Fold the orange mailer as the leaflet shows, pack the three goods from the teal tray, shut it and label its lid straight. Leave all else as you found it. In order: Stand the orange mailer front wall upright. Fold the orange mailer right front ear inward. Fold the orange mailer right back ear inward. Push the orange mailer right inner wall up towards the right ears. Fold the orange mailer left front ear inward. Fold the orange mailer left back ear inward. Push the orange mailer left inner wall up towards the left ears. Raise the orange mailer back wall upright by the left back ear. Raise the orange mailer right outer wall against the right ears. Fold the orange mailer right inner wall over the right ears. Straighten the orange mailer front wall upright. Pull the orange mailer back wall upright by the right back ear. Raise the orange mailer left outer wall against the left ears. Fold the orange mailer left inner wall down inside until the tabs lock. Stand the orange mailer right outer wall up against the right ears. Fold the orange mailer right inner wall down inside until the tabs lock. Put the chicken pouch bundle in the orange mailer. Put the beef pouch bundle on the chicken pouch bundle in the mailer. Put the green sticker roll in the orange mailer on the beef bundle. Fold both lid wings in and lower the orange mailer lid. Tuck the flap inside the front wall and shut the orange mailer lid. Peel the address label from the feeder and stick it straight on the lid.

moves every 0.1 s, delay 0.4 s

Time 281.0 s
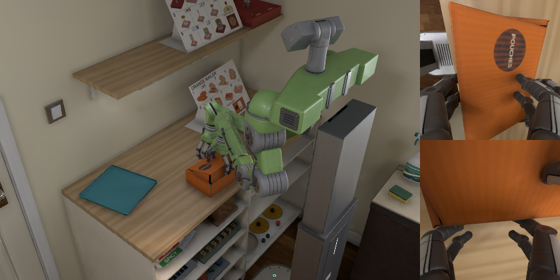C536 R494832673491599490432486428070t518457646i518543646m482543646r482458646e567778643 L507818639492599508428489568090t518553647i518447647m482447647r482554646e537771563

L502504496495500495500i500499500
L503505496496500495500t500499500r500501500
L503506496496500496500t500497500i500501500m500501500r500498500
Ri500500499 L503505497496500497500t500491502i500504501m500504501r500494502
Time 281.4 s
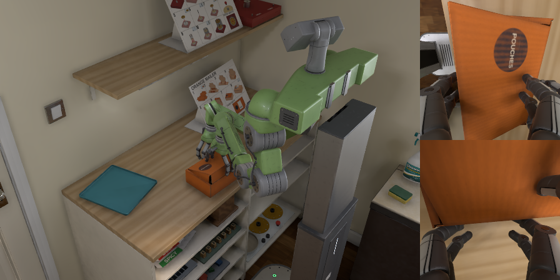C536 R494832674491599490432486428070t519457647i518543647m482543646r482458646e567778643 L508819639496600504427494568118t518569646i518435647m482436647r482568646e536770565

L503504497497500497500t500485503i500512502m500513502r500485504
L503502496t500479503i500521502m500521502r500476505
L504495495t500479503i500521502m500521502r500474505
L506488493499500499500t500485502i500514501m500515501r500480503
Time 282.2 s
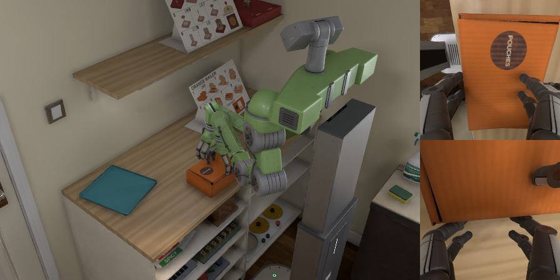C536 R494832674491599490432486428070t519457647i518543646m482543646r482458646e567778643 L509818637501600500427501569085t518552648i518451649m482451649r482556649e536768566

L517507484t500504499r500506499
L508512493t500502500
L502514498t500501500
L500513500
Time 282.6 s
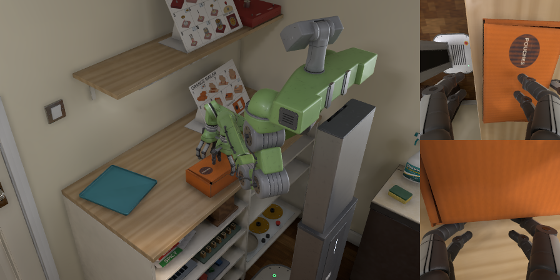C536 R494832673491599490432486428070t519457647i518543646m482543646r482458646e567778643 L517815630499600501427498569106t518562647i518439647m482439647r482560647e540769556

L500511500499500499500t500499500
L500510499
L500507499499500499500
hold
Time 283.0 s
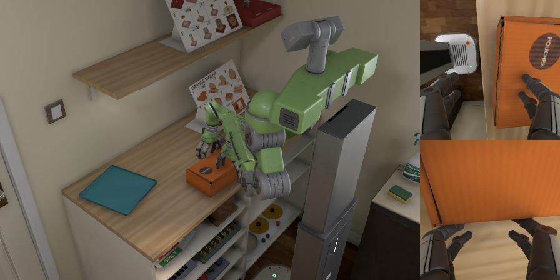C536 R494832673491599490432486428070t519457647i518543646m482543646r482458646e567778643 L520819627499600501427498569112t518564647i518436646m482436646r482564647e541771553

L501505499
hold
L500505499
hold
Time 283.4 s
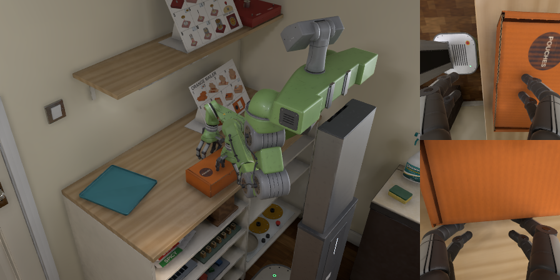C536 R494831673491599490432486428070t519457647i518543646m482543646r482458646e567778643 L520822627499600501427498569112t518564647i518436646m482436646r482564646e541772553

R500496501t500503499i500497500m500497500r500503500 L501501499t500497500i500503500m500504500r500497500
R497479505t500508499i500491500m500491500r500509500 L501481499t500492500i500509500m500509500r500491500
R496461511t500512500i500488500m500488500r500512500 L501461499t500488500i500512500m500513500r500487500
R504452514501498500500t500512500i500488500m500488500r500512500 L500465499t500490500i500512500m500513500r500487500
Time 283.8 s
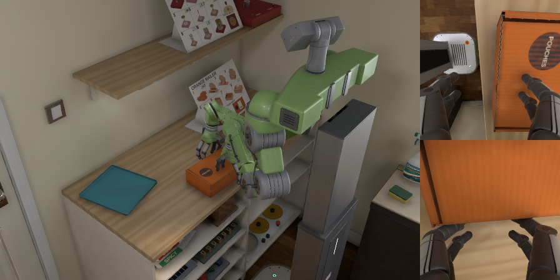C536 R494832673491599490432486428070t519457647i518543646m482543646r482458646e567778643 L520822627499600502427498568111t518564647i518436646m482436646r482563646e541772553

R516453514503495500500t500503500i500495500m500495500r500505500 Lt500494500i500512500m500513500r500487500
R527460513507487500500t500512497i500482496m500482496r500518496 L501497499t500496500i500512500m500513500r500487500
R534466512512480499500t500502500i500497500m500497500r500502500 Lt500495500i500512500m500513500r500487500
R538471512514476498500t500507499i500491498m500491498r500510498 Lt500493500i500512500m500512500r500488500
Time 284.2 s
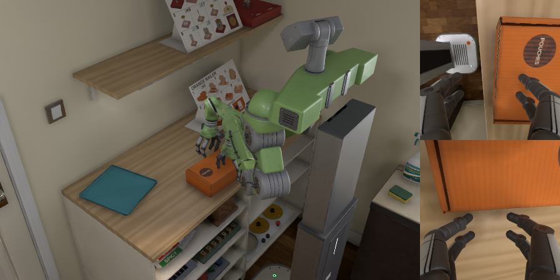C536 R493824676490599490432486428055t519465646i518536646m482536646r482465646e565775644 L520814627500600501427499569096t518556647i518444646m482444646r482556646e541769554

R535473511513477498500t500497502i500506502m500505502r500494502 L501500499t500491500i500512500m500512500r500488500
R523483507508485499500 Lt500491500i500512500m500512500r500488500
R509493502504494499500 Lt500490500i500512500m500512500r500488500
Re502491499 Lt500488500i500512500m500512500r500488500
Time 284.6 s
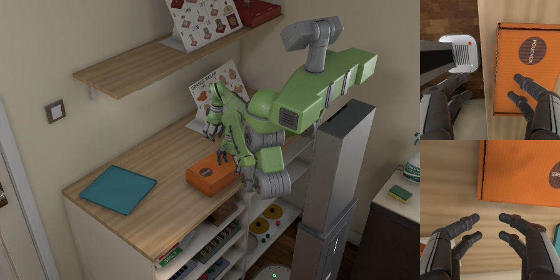C536 R504805683491600501449496414032t519475645i518523645m482523645r482477645e571772644 L520810627500600500427500569072t518548647i518460646m482462646r482538646e540766555

Lt500488500i500512500m500510500r500490500
Lt500488500i500505500m500505500r500495500
R501500499 Lt500488500i500505500m500503500r500497500
Lt500495499i500508498m500508498r500492498
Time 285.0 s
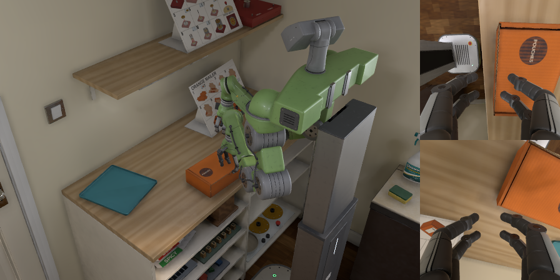C536 R512799686490599509465505407038t519473647i518527646m482527646r482473647e575771642 L520810627500600500427500569045t518536647i518474647m482476646r482524646e540767555

L501499499t500487495i500524491m500523491r500477491
Lt500496500i500500501m500499500r500500501
Lt500494499i500504499m500504499r500496499 B501496497
Lt500503502i500488504m500491503r500509503 B502486488
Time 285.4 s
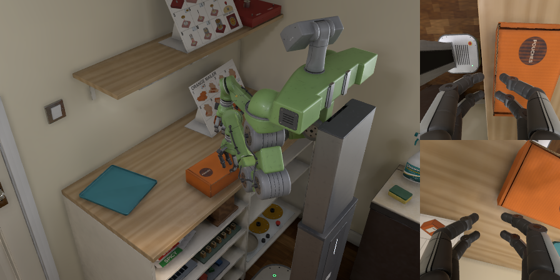C536 R511799686491599509465506407039t519473647i518528647m482527647r482473647e575770642 L520811627500600500427500569021t518520647i518483647m482483646r482517646e540767555

B505472475
B507459463
Lt500501501 B508450455
B508446452
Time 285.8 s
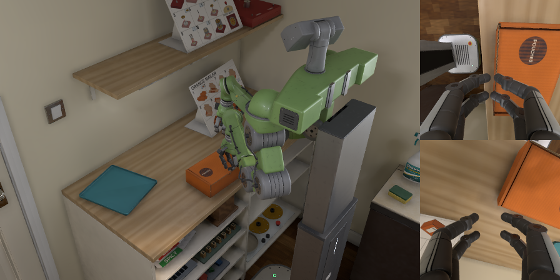C536 R512799686491599509464506407039t519473647i518528647m482527647r482473647e575770642 L520810628500600500427500569006t518514645i518492645m482490644r482509645e541767556

B508447453
B507453458
B506464467
B504478479
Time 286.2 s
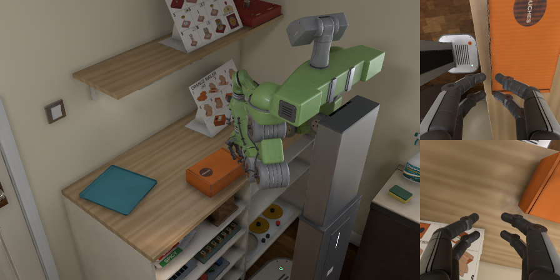C536 R535800710492599510454506411039t519473647i518528647m482527647r482473647e597770661 L537811651500600500436500577016t518516646i518485646m482485646r482515646e551766581

hold
hold
hold
hold
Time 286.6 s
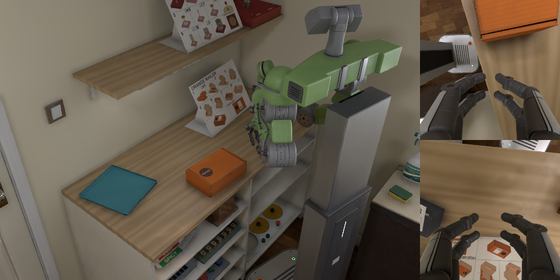C536 R562800732493599511444505417039t519473647i518528647m482527647r482473647e614770674 L558810673499600499445500583016t518516647i518484646m482485646r482515646e560766597

hold
hold
hold
hold
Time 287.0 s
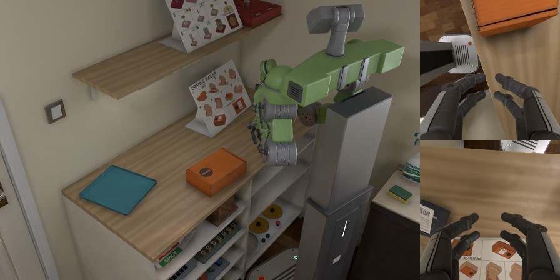C536 R561799731494599511444506417039t519473647i518528647m482527647r482473647e614770674 L556811672500600500445500584016t518516647i518484646m482485646r482515646e560767598

hold
hold
hold
R501503499e500503501 L500503499e500503501
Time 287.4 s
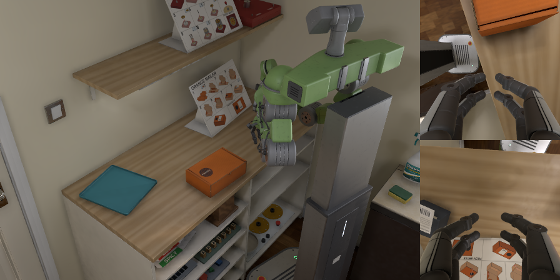C536 R563800732493599511444505417039t519473647i518528647m482527647r482473647e614770674 L558811673500600500445500584016t518516647i518484646m482485646r482515646e560767598

R501510500e500510501 L501510500e500511501
R501518500e500519501 L501518500e500519501
R500523499e500524500 L501524499e500523500
R500525499e500525500 L500526499e500524500
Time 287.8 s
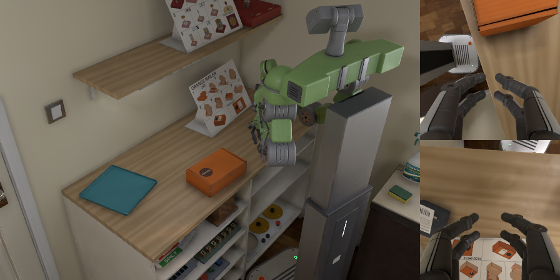C536 R562799732494599511444506417039t519473647i518528647m482527647r482473647e614770674 L557810673500600500445500584016t518516647i518484646m482485646r482515646e560767598

R500522499e500523500 L500522499e500523501
R501516499e499518501 L500515499e500518501
Le500509501
L501501499
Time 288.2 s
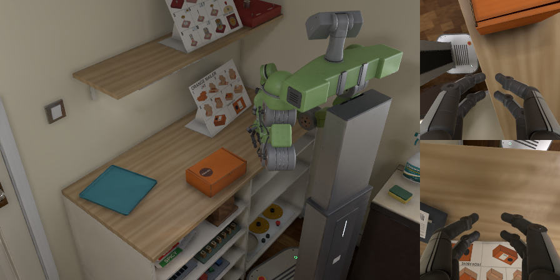C536 R563806732493599511444506417039t519473647i518528647m482527647r482473647e614777674 L557818673500600500445500584016t518516647i518484646m482485646r482515646e560773598

hold
hold
R500500499
R502500501501498500500
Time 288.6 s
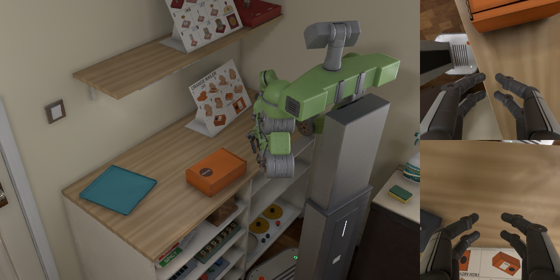C536 R563813732493599511444506417039t519473647i518528647m482527647r482473647e614784674 L557824673500600500445500584016t518516647i518484646m482485646r482515646e560780598

R514499515506489498500
R527498529512479497500
R534498537515473496500
R535497538516472496500
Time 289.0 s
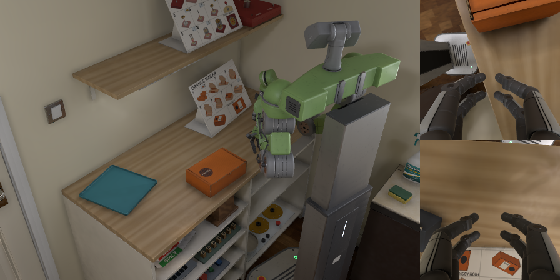C536 R563813732493599511445506417039t519473647i518528647m482527647r482473647e614784674 L557824673500600500445500584016t518516647i518484646m482485646r482515646e560781598

R535497538516472495500
R535498538517473495500
R534498538517473496500
R534498538516472496500
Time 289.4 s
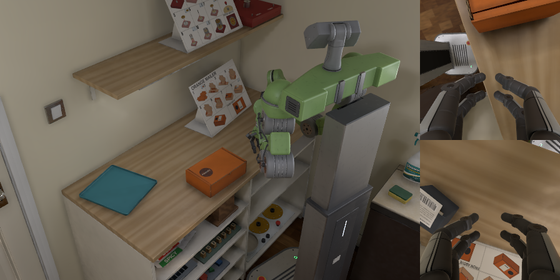C536 R575813747491596527477525406039t519473647i518528647m482527647r482473647e620788674 L557824673500600500445500584016t518516647i518484646m482485646r482515646e560781598

R535497538516472496500
R533497536516475496500
R522498522511484497500
R508498508
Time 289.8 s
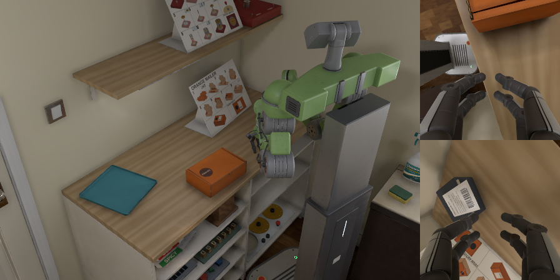C536 R588812764482589543516546412039t519473647i518528647m482527647r482473647e628791674 L557825673500600500445500584016t518516647i518484646m482485646r482515646e560781598

R500498500
hold
hold
hold
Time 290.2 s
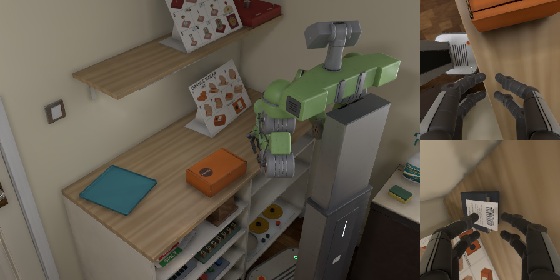C536 R598811775474582550538557427039t519473647i518528647m482527647r482473647e632792676 L558825673500600500445500584016t518516647i518484646m482485646r482515646e560781598

hold
hold
hold
R495511502t500504500i500497500m500497500r500503500
R490523506t500506500i500495500m500495500r500505500
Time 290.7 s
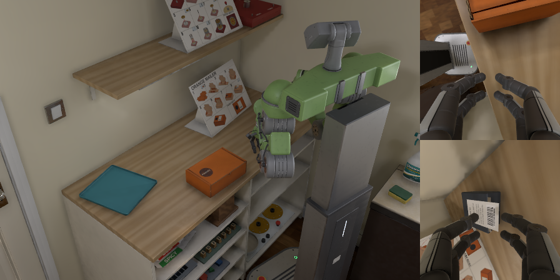C536 R597811775474582551538557427039t519473647i518528647m482527647r482473647e632792676 L557825673500600500445500584016t518516647i518484646m482485646r482515646e560781598

R492527506t500506500r500505500
R496523504t500506500i500495500m500495500r500505500
R497514504t500506500i500495500m500495500r500505500
R496507506t500506500i500495500m500495500r500505500
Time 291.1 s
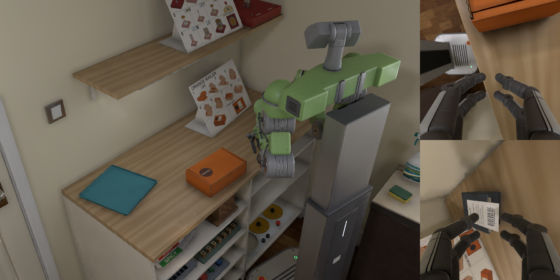C536 R597813775474582551538557427038t519474647i518527647m482527647r482473647e632793676 L558824673500600500445500584016t518516647i518484646m482485646r482515646e560781598

Rt500506500i500495500m500495500r500505500
Rt500506500i500495500m500495500r500505500
R500498498t499500500i500495500m500495500r500505500
R501498497t500499499i500495500m500495500r500505500
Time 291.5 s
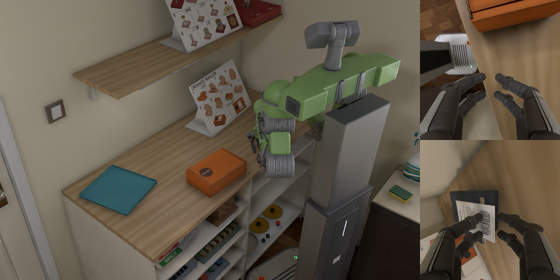C536 R594822778474582551538557427021t519483647i518520647m482520647r482480647e631794676 L557825673500600500445500584016t518516647i518484646m482485646r482515646e560781598

R501498497i500495500m500495500r500501500
R502497497i500495500m500495500
R501497497i500495500m500495500
R501497497i500495500m500495500
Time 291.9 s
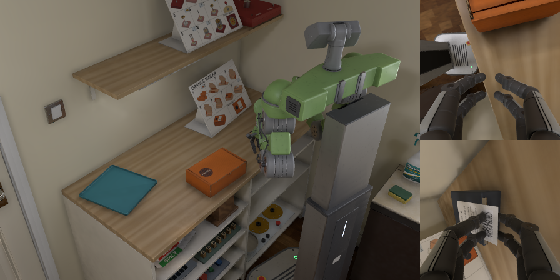C536 R593823779474582551538557427013t518486647i518515647m482514647r482485647e631794677 L557825673500600500445500584016t518516647i518484646m482485646r482515646e560781598

Ri500495500m500495500
R500498498t500505499i500493497m500493497r500508497
R500496500t500515494i500480489m500480489r500523490
R499492501t500523488i500470479m500469479r500534480
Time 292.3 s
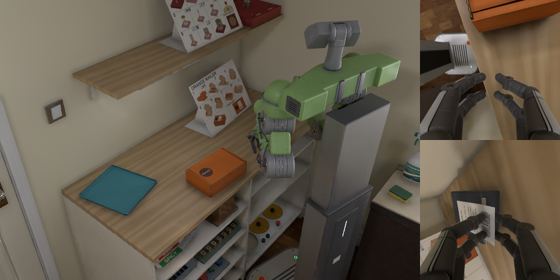C536 R594822778474582551538557427008t519485646i518509647m482509647r482486647e631794676 L557825673500600500445500584016t518516647i518484646m482485646r482515646e560781598

R498488502500500501500t500524486i500470478m500469478r500537477
R497483503501500501500i500473481m500472480
R497476506m500474482
R495471509502500500500i500475483m500475482
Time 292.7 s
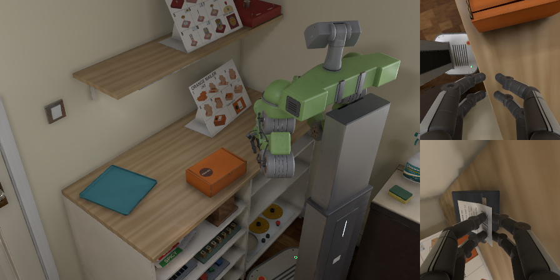C536 R594821779474582551538557427000t519489646i518502644m482502645r482489646e631794677 L557825673500600500445500584016t518516647i518484646m482485646r482515646e560781598

R494469511502500501500
R494467512502500501500
R495467511502500501500
R495470509502500501500
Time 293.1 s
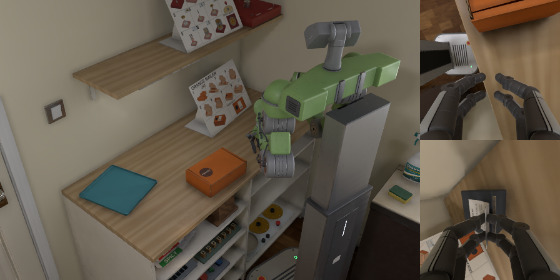C536 R592813781473581552537558428000t519490645i518500643m482500643r482490646e630791681 L558824673500600500445500584016t518516647i518484646m482485646r482515646e560781598

R496476507502500501500i500476484m500475483
R497483504
R499491501
hold
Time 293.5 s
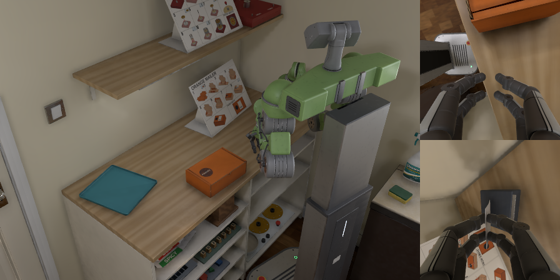C536 R590800786472579554536561429000t519490645i518500643m482500643r482490645e627786687 L557825673500600500445500584016t518516647i518484646m482485646r482515646e560781598

hold
R500499499
R498499496501500500500 L498498501
R489499479503498502500i500476485m500475484r500535476 L491493514502499499500
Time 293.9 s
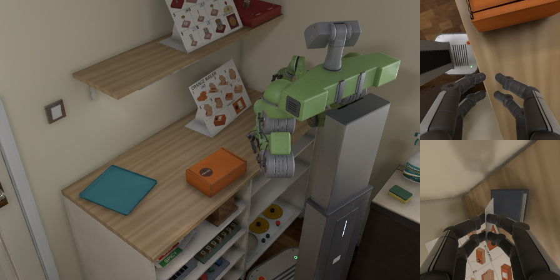C536 R589794788471579555536562430000t519490645i518500643m482500643r482490645e627784690 L557825673500600500445500584016t518516647i518484646m482485646r482515646e560781598

R479499461506496503500 L483486529503498499500
R474500451507495504500 L478483536504498499500
R473500450507495504500 L477482537504498498500
R473500450507494504500 L477483537504498498500
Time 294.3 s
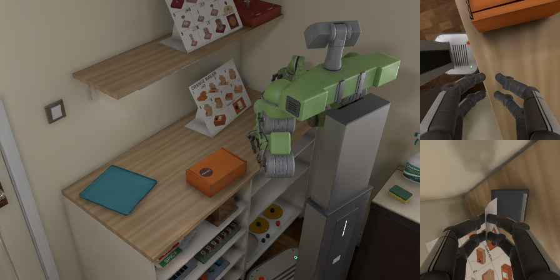C536 R588794787471578556536563431000t519490645i518500643m482500643r482490645e627785687 L557824674500600500445500584016t518516647i518484646m482485646r482515646e560780600

R473500451507494504500 L477482537504498499500
R474500451506494504500 L477482537505498499500
R476500454506495504500t499523486i500477485m500476484 L479483535505498499500
R484500470504496503500 L487489522503498499500
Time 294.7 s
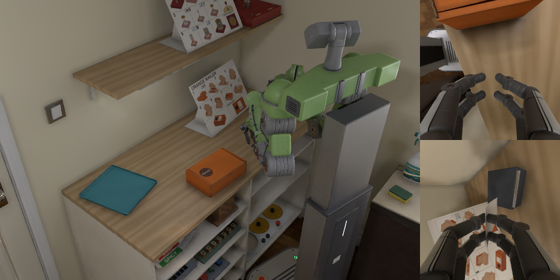C536 R578794768463570561536571440000t519490645i518500643m482500643r482490645e629793669 L548818689503600505443498582016t518516647i518484646m482485646r482515646e556776615

R494500488
L500499500
R501499499
hold
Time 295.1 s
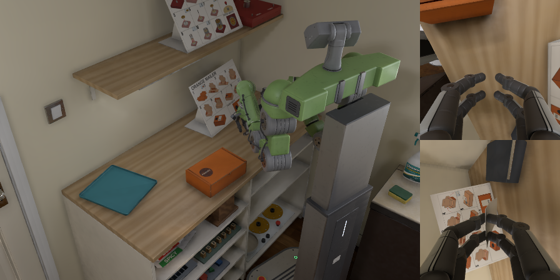C536 R568794749455562564536578449000t519490645i518500643m482500643r482490645e633798656 L539811704504599510440495580016t518516647i518484646m482485646r482515646e552772627

Rt500523486i500477486m500476485r500536475
B499503501
B496512502
B491526505
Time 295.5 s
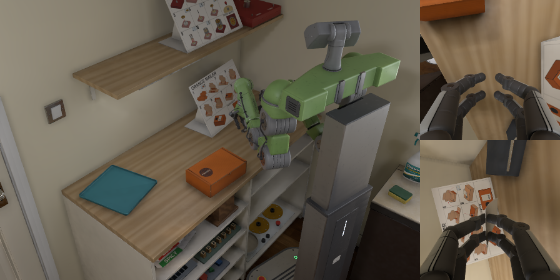C536 R567794748454562563536578450000t518490645i518500643m482500643r482490645e633798656 L538810705505599510440495580016t518516647i518484646m482485646r482515646e552772627

L498499495501500500500 B487539508
B483550510
B481557512
B480560512
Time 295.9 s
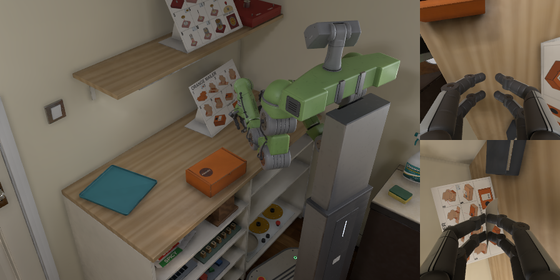C536 R566795747453562563536578450000t519490645i518500643m482500643r482490645e632798654 L538811704504599510439495579016t518516647i518484646m482485646r482515646e551772625

B480558512
Ri500478487m500477486r500536474 B482553511
B485545510
B488535507
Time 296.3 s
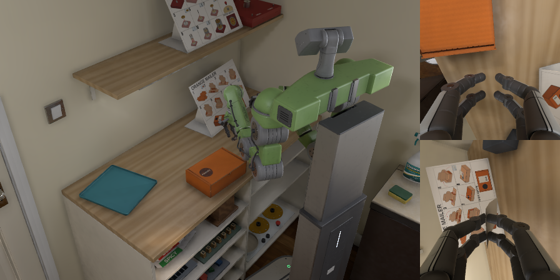C536 R547794724452562562538579451000t519490645i518500643m482500643r482490645e615798632 L520810680504599511437494577016t518516647i518484646m482485646r482515646e535772600

B492523504
hold
hold
L503500504
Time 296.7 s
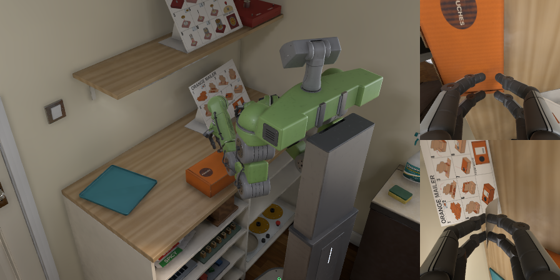C536 R532794705450562561540579453000t519491645i518501643m482500643r482491645e604798619 L506810661504599511435494576016t518516647i518484646m482485646r482515646e525772584

hold
hold
hold
hold
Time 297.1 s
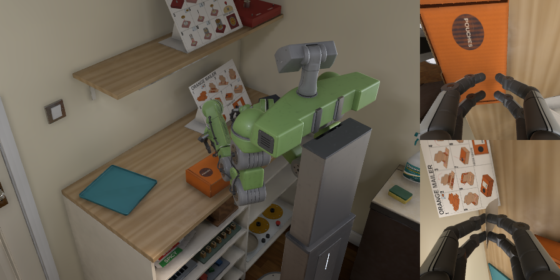C536 R528794700450562560540578453000t519491645i518501643m482500643r482491645e601798614 L503811656504599511434494575016t518516647i518484646m482485646r482515646e522772579

Ri500478488r500536473
hold
hold
R499500497 L499498503
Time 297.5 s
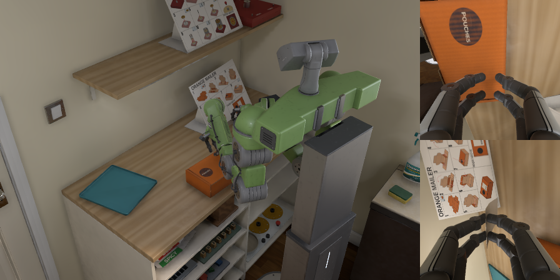C536 R528794701449562560540578453000t519491645i518501643m482500643r482491645e601798613 L503810656503599511434494575016t518516647i518484646m482485646r482515646e522772579

R491499480498499498500 L489492517504498499500
R482498462495498496500t500524485m500477487 L478485533508496497500
R477498453494497495500 L472480542509495496500
R476499452494497494500 L473481541509495497500
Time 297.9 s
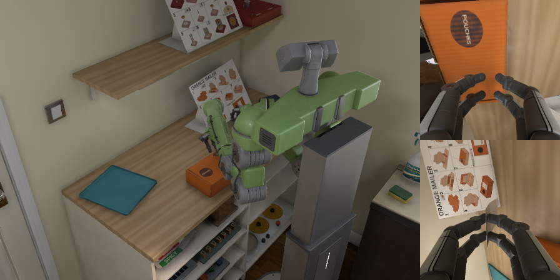C536 R528794701450562560540578452000t519491644i518501643m482500643r482491645e601798613 L503811656504599511434494575016t518516647i518484646m482485646r482515646e521772579

R477499452494497494500 L483487526506497498500
R478499452493497495500 L494494509
R478498451493497495500
R478498451494497495500r500537472
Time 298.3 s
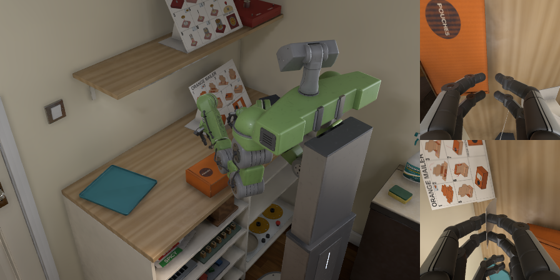C536 R521794686452568555546573449000t519491644i518501644m482501644r482491645e599796611 L494805670506598520430490571016t518516647i518484646m482485646r482515646e514767591

R477499452494496495500
R478500456494497495500
R486499472496498496500 L500500500
hold
